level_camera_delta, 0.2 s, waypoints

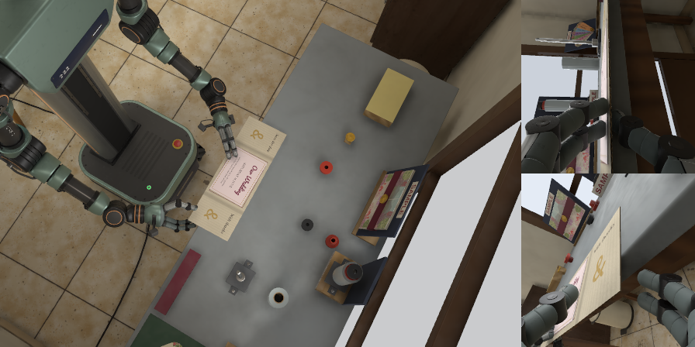R -211 1426 280, 98 21 2, -18 84 -51, 55, tips 0 -37 146, 12 35 147, -12 35 147. L -86 1426 488, 29 9 -95, -3 100 8, 0, tips 0 7 145, 12 -7 147, -12 -7 146. Base. Camera 2189, 1 96 28, 100 -1 0

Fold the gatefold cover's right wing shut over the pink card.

R503499500500501499500t500499500i500500500m500500500 L497500500500500500500t500479488i500517491m500514493 B500500500
